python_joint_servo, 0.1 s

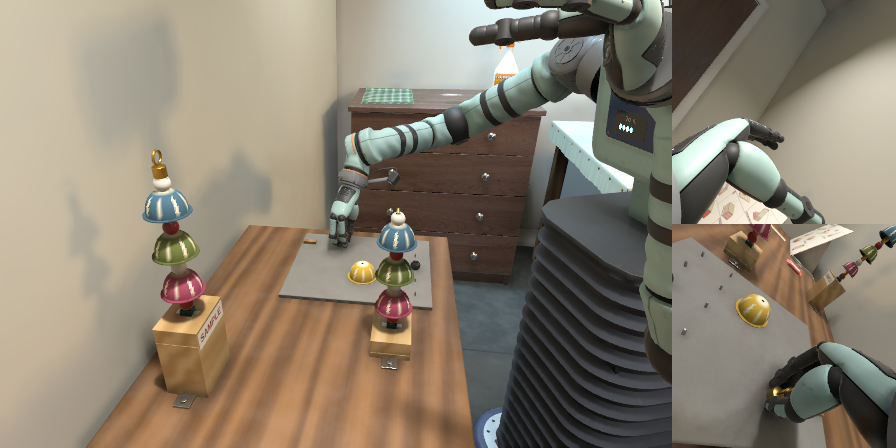R joints 39 48 -32 88 86 -67 -1, 547 -226 21, 0 0 -100, 68 73 0, 9, tips 12 27 105, 20 48 106, 6 49 106. L joints 44 18 18 131 19 -81 105, 546 314 475, 94 -35 1, -33 -88 -34, 81, tips 13 10 103, 18 -89 104, 3 -90 105. Torso joints 234. Base. Camera 690 601 483, -13 -88 -45, -99 16 -1
right.servo_j([0.673, 0.836, -0.554, 1.543, 1.493, -1.163, -0.025])
right.gripper.move(0.009)
right.move_thumb(0.012, 0.027, 0.105)
right.move_index(0.020, 0.048, 0.106)
right.move_middle(0.006, 0.049, 0.106)
left.servo_j([0.762, 0.317, 0.311, 2.295, 0.339, -1.413, 1.830])
left.gripper.move(0.081)
left.move_thumb(0.013, 0.010, 0.103)
left.move_index(0.018, -0.089, 0.104)
left.move_middle(0.003, -0.090, 0.105)
torso.move(0.234)
base.move(0.000, 0.000, 0.000)

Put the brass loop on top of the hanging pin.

right.servo_j([0.682, 0.848, -0.552, 1.558, 1.504, -1.177, -0.007])
right.gripper.move(0.000)
right.move_thumb(0.014, 0.037, 0.102)
right.move_index(0.019, 0.044, 0.104)
right.move_middle(0.005, 0.045, 0.103)
left.servo_j([0.762, 0.317, 0.311, 2.295, 0.338, -1.412, 1.830])
left.move_middle(0.003, -0.089, 0.105)
